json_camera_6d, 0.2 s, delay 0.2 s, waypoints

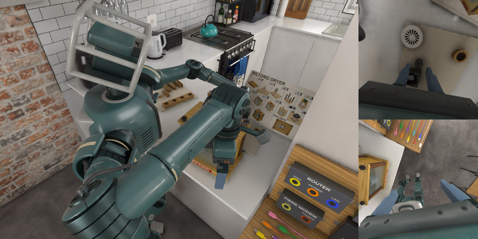R 104 120 569, 0 76 65, -10 65 -76, 110. L 339 22 1262, 0 76 65, 84 36 -42, 39. Base. Camera 899, 0 -76 -65
{"right": {"position": [0.104, 0.120, 0.569], "rotation": [0.995, 0.060, -0.077, -0.098, 0.646, -0.757], "gripper": 0.110}, "left": {"position": [0.339, 0.022, 1.262], "rotation": [0.550, -0.543, 0.635, 0.835, 0.357, -0.418], "gripper": 0.039}, "base": [0.000, 0.000, 0.000]}

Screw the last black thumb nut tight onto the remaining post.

{"right": {"position": [0.103, 0.120, 0.568], "rotation": [0.995, 0.060, -0.077, -0.098, 0.646, -0.757], "gripper": 0.110}, "left": {"position": [0.340, 0.027, 1.268], "rotation": [0.547, -0.544, 0.636, 0.837, 0.353, -0.417], "gripper": 0.039}, "base": [0.000, 0.000, 0.000]}
